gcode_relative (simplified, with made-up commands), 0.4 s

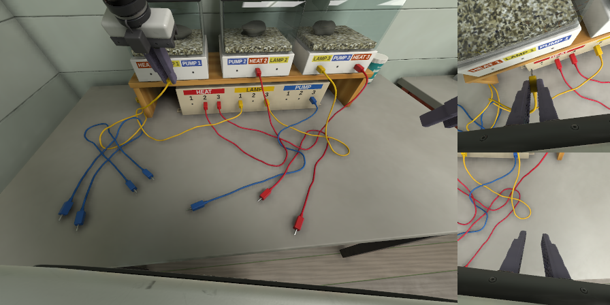R 416 -379 214, 38 0 -93, 0 -100 0, 30. L 593 207 186, 40 -1 -92, -4 -100 0, 13. Base. Head 4 51. Camera 146 5 414, 63 4 -78, 7 -100 0

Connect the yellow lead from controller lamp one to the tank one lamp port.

T2 G91 G1 X12.1 Y7.0 Z-6.8 A-0.1 B-0.3 C9.8 S0.3
